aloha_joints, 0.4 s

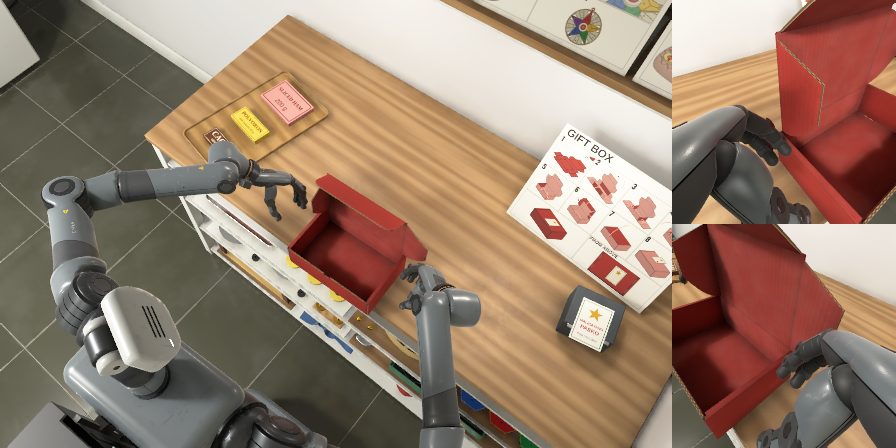R joints 27 68 -30 109 91 -56 17, 553 -207 956, -27 40 -87, 90 42 -9, 58, tips 17 10 124, 27 84 125, 6 84 125, -16 84 121. L joints 42 72 -51 110 91 -42 30, 572 161 953, -24 -47 -85, -94 34 8, 54, tips 17 -11 124, 27 -82 125, 6 -82 125, -16 -82 121. Torso joints 680. Base. Camera 57 -406 2245, 37 30 -88, 58 -81 -3
[0.733, 1.261, -0.885, 1.916, 1.591, -0.728, 0.521, 0.57, 0.017, -0.011, 0.124, 0.027, -0.082, 0.125, 0.006, -0.082, 0.125, -0.016, -0.082, 0.121, 0.473, 1.189, -0.520, 1.904, 1.588, -0.981, 0.302, 0.60, 0.017, 0.010, 0.124, 0.027, 0.084, 0.125, 0.006, 0.084, 0.125, -0.016, 0.084, 0.121, 0.680, 0.000, 0.000, 0.000]

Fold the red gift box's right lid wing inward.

[0.788, 1.263, -0.952, 2.039, 1.450, -0.853, 0.480, 0.57, 0.017, -0.011, 0.124, 0.027, -0.082, 0.125, 0.006, -0.083, 0.125, -0.016, -0.083, 0.121, 0.394, 1.178, -0.413, 1.762, 1.777, -0.883, 0.282, 0.61, 0.017, 0.010, 0.123, 0.027, 0.083, 0.125, 0.006, 0.084, 0.125, -0.016, 0.084, 0.121, 0.680, 0.000, 0.000, 0.000]
